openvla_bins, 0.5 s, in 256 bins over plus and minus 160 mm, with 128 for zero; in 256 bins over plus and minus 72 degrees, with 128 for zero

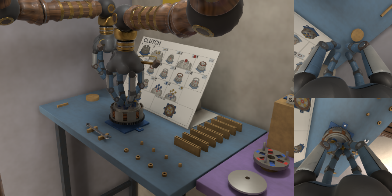R -75 7 1024, -2 93 36, -90 14 -41, 14, tips 0 -17 179, 17 -1 179, 0 17 179, -17 0 179. L -172 -104 1284, -2 93 37, -79 21 -58, 26, tips 0 23 179, 23 0 179, 0 -23 179, -23 0 179. Base. Camera 1307, 1 -93 -36

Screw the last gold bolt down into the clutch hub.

128 128 128 126 218 162 14 128 128 127 126 128 127 128 128 128 129 128 128 128 128 128 128 128 128 35 128 128 128 128 128 128 128 128 128 128 128 128 128 128 128
